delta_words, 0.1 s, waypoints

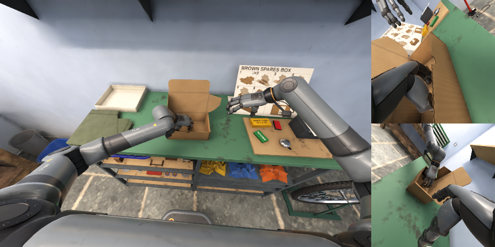R 273 439 440, -5 96 27, -98 -10 16, 96, tips 17 -13 122, 29 103 125, 6 107 124, -18 107 121. L -12 587 452, -5 97 26, -95 3 -31, 51, tips 17 -13 123, 26 -79 124, 6 -81 124, -16 -82 121. Base. Head 4 50. Camera 607, 0 77 64, 100 0 0

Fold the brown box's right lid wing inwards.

R right 5 down 6 away 55 tipaway 0 close 1t500500500i501504498m500500500r500500500 L left 3 down 17 near 1 tipnear 1 tipleft 2 open 5t500501500i501492501m500500500r500500500 B500500500 E502499
